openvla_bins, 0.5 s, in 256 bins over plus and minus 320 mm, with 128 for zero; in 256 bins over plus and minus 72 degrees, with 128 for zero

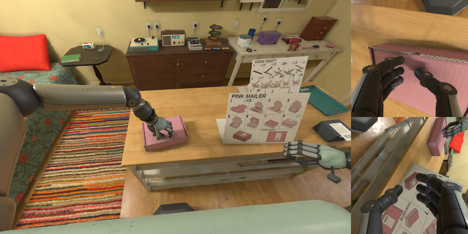R 484 158 554, -64 8 76, -53 -77 -37, 25, tips 0 -22 145, 23 21 146, 0 21 146, -23 21 146. L -53 92 716, 35 53 77, -91 37 16, 19, tips 0 18 144, 23 -18 146, 0 -18 147, -23 -18 146. Base. Head -5 50. Camera 1526, 0 -64 -77

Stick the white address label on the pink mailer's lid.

128 128 128 128 128 128 53 128 128 128 128 128 128 128 128 128 128 128 128 109 121 106 131 131 128 45 128 125 127 128 128 128 128 128 128 128 128 128 128 128 128 128 128
